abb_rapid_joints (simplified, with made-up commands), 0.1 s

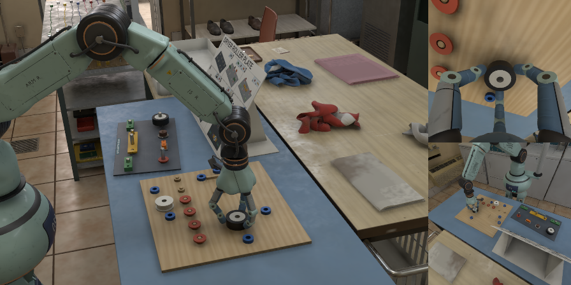R joints 15 48 85 2 43 -11, 556 -153 892, 0 0 -100, 99 -10 0, 55, tips 0 -35 147, 31 18 147, -31 18 147. Torso joints 321. Base. Camera 260 -1212 1685, 20 86 -47, 97 -25 -4
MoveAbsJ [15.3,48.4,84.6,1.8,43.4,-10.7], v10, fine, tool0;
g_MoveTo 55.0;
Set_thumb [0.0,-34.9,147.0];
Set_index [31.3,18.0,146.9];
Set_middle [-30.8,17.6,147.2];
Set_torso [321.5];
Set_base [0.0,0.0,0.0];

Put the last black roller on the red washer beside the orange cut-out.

g_MoveTo 37.0;
Set_thumb [0.0,-18.6,141.0];
Set_index [11.2,6.3,138.9];
Set_middle [-10.5,6.0,138.6];
Set_base [-0.1,0.0,0.0];
